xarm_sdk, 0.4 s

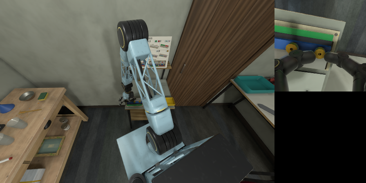R 561 10 50, 0 0 -100, 29 96 0, 16, tips 0 -21 158, 30 108 169, 0 18 161, -30 109 169. Camera 9 171 935, 57 -27 -78, -43 -90 0
arm.set_servo_cartesian([560.7, 10.2, 50.0, -179.9, -0.3, 163.0])
arm.set_gripper_position(87)
arm.move_thumb(0.0, -21.4, 158.2)
arm.move_index(30.3, 108.3, 168.7)
arm.move_middle(0.0, 17.6, 160.7)
arm.move_ring(-30.3, 109.2, 169.4)

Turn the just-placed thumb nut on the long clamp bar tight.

arm.set_servo_cartesian([560.8, 9.0, 50.7, -179.9, -0.2, 117.2])
arm.set_gripper_position(4)
arm.move_thumb(0.0, -16.4, 155.1)
arm.move_index(30.3, 96.0, 175.6)
arm.move_middle(0.0, 9.5, 156.6)
arm.move_ring(-30.3, 101.9, 173.3)
